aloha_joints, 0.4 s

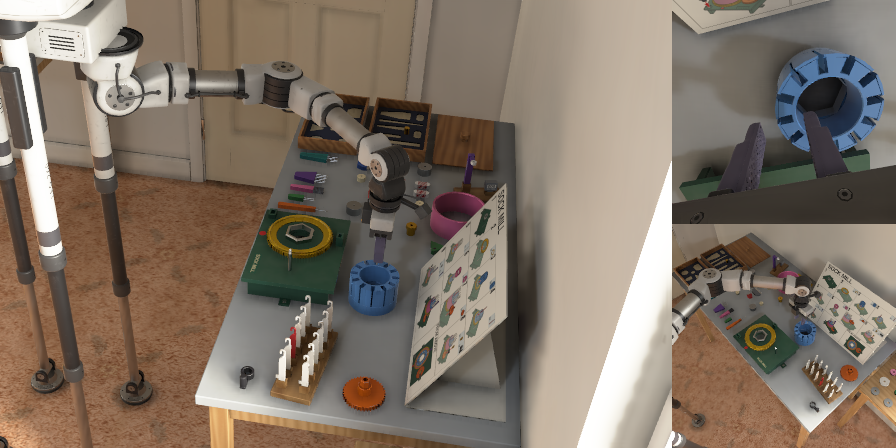R joints -31 85 92 77 94 87 133, 839 -78 103, -1 -1 -100, 2 -100 1, 36. Torso joints 678. Base. Camera 937 -1577 1272, -10 80 -59, 98 17 5
[-0.548, 1.487, 1.604, 1.343, 1.636, 1.520, 2.320, 0.33, 0.678, 0.000, 0.000, 0.000]

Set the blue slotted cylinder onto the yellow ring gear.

[-0.537, 1.481, 1.607, 1.328, 1.645, 1.505, 2.319, 0.33, 0.678, 0.000, 0.000, 0.000]
